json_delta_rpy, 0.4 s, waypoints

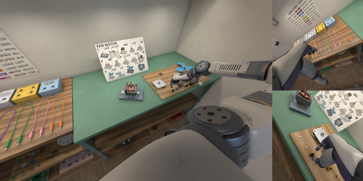R 336 -562 50, 0 0 -100, 94 34 0, 11, tips 15 28 124, 15 65 126, 6 43 74, -10 40 66, -22 39 59. L 380 400 304, 0 0 -100, -100 0 0, 96, tips 15 12 123, 21 -106 124, 4 -106 125, -13 -107 122, -28 -104 102. Base. Camera 115 -47 530, 55 -40 -73, -59 -81 0

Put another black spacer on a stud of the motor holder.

{"right": {"position": {"x": -0.7, "y": 1.0, "z": -25.4}, "thumb": {"thumb_x": 0.1, "thumb_y": 0.0, "thumb_z": 0.0}, "index": {"index_x": -0.2, "index_y": 0.1, "index_z": -0.8}, "middle": {"middle_x": 0.1, "middle_y": 0.7, "middle_z": 0.1}, "ring": {"ring_x": -0.1, "ring_y": -0.3, "ring_z": 0.2}, "little": {"little_x": 0.7, "little_y": -0.5, "little_z": 0.1}}, "base": {"forward": 0.0, "left": -0.1, "turn_left": 0.0}}
